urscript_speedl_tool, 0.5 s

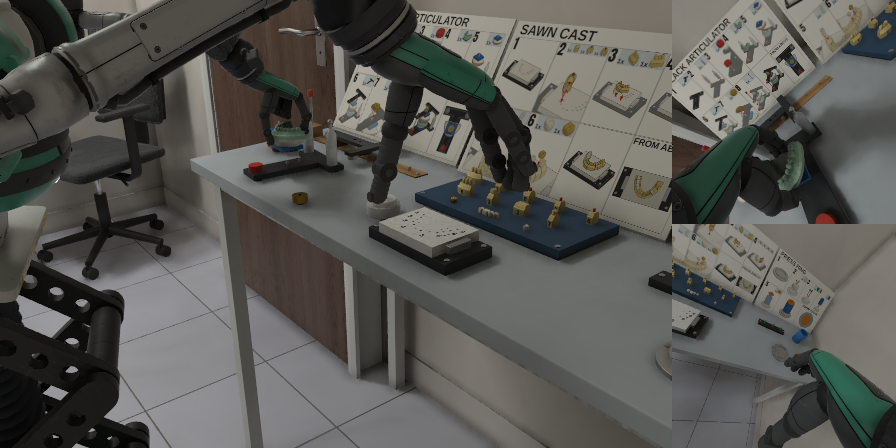R 84 201 556, 1 100 0, 97 -1 25, 96, tips 15 -12 123, 21 106 124, 4 106 125, -13 107 122, -28 104 102. L -115 358 1289, -1 100 -1, -88 -1 -48, 46, tips 15 -14 124, 24 -76 125, 7 -75 125, -10 -42 56, -22 -41 51. Base. Camera 428, -2 39 92, 100 5 0

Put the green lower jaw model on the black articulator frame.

speedl(in_tool([0.000, 0.000, 0.000, 0.00, 0.00, 0.00]), a=5) # right
rq_move(0) # right
set_thumb([0.000, 0.000, 0.000]) # right
set_index([0.000, 0.000, 0.000]) # right
set_middle([0.000, 0.000, 0.000]) # right
set_ring([0.000, 0.000, 0.000]) # right
set_little([0.000, 0.000, 0.000]) # right
speedl(in_tool([0.013, -0.005, 0.022, 0.00, 0.00, 0.02]), a=5) # left
rq_move(172) # left
set_thumb([0.000, 0.000, 0.000]) # left
set_index([0.000, 0.000, 0.000]) # left
set_middle([0.000, 0.000, 0.000]) # left
set_ring([0.000, 0.000, 0.000]) # left
set_little([0.000, 0.000, 0.000]) # left
set_base([0.000, 0.000, 0.000])
